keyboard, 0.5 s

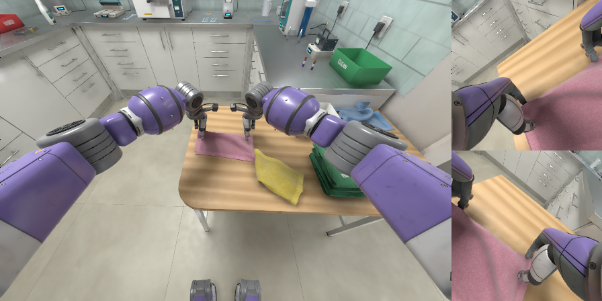R 91 480 468, 0 96 -29, 0 29 96, 17, tips 15 26 125, 15 71 126, 6 44 74, -10 40 66. L -100 481 468, 0 96 -29, 0 -29 -96, 16, tips 15 -26 124, 15 -72 126, 6 -43 75, -10 -40 66. Base. Head 0 52. Camera 1310, 0 78 62, 100 0 0

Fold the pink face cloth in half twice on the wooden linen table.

R> r38 i10 index 0 -2 0 L> r38 i10 index 0 1 -1
